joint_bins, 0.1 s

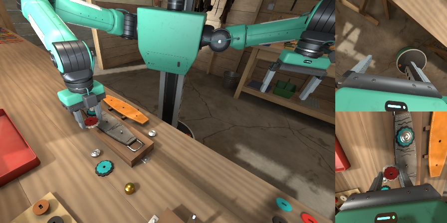R joints 107 26 -113 90 -74 76 -9, 629 -112 85, -1 -1 -100, -92 39 1, 48. L joints 6 106 8 118 110 -94 29, 414 474 216, 0 0 -100, 0 -100 0, 110. Torso joints 570. Base. Camera 938 207 430, -78 -16 -60, -27 96 8

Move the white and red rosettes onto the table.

123 126 127 118 126 126 121 103 128 128 128 128 128 128 128 255 128 128 128 128
